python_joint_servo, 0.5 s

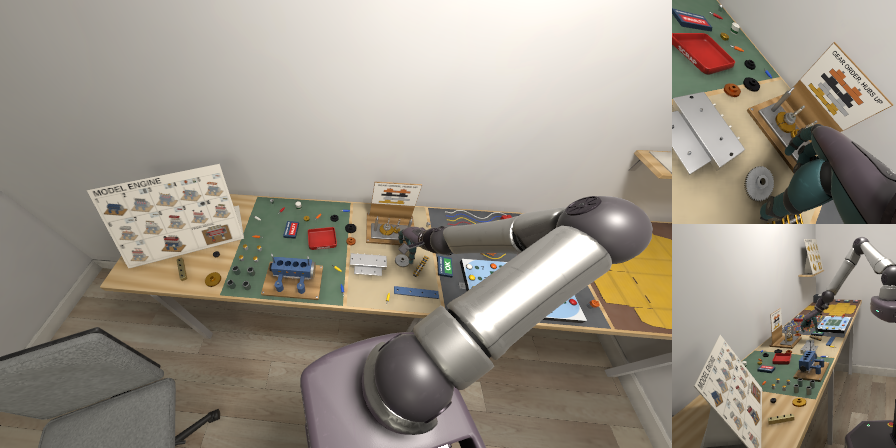R joints 74 64 38 108 11 -6 -73, 463 -242 76, 0 0 -100, 100 3 0, 46, tips 15 3 127, 15 86 121, 6 43 74, -10 40 66, -21 39 59. Torso joints 859. Base. Camera 15 132 879, 61 -16 -78, -25 -97 0
arm.servo_j([1.287, 1.117, 0.662, 1.891, 0.186, -0.106, -1.274])
arm.gripper.move(0.046)
arm.move_thumb(0.015, 0.003, 0.127)
arm.move_index(0.015, 0.086, 0.121)
arm.move_middle(0.006, 0.043, 0.074)
arm.move_ring(-0.010, 0.040, 0.066)
arm.move_little(-0.021, 0.039, 0.059)
torso.move(0.859)
base.move(0.000, 0.000, 0.000)

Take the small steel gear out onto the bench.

arm.servo_j([1.224, 0.992, 0.674, 1.813, 0.177, 0.115, -1.259])
arm.gripper.move(0.024)
arm.move_thumb(0.016, 0.016, 0.108)
arm.move_index(0.018, 0.067, 0.108)
arm.move_middle(0.006, 0.044, 0.074)
